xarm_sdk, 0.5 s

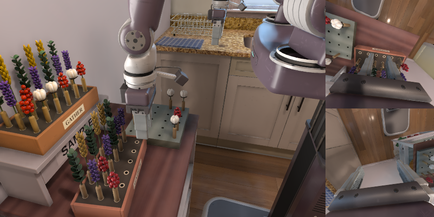R 285 -300 247, 0 0 -100, 0 100 0, 94. L 380 298 177, -1 0 -100, -19 98 0, 36. Base. Camera 196 694 511, 27 -80 -54, -95 -32 -1
right.set_servo_cartesian([285.3, -299.8, 247.5, -180.0, -0.2, -180.0])
right.set_gripper_position(850)
left.set_servo_cartesian([379.7, 297.8, 176.7, 179.7, -0.4, -169.2])
left.set_gripper_position(326)
base.move(0.0, 0.0, 0.0)

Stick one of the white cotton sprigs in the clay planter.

right.set_servo_cartesian([284.8, -300.3, 247.4, -180.0, 0.0, -180.0])
left.set_servo_cartesian([353.0, 181.2, 166.6, 179.7, -0.5, -169.2])
base.move(-0.2, 0.2, 0.0)
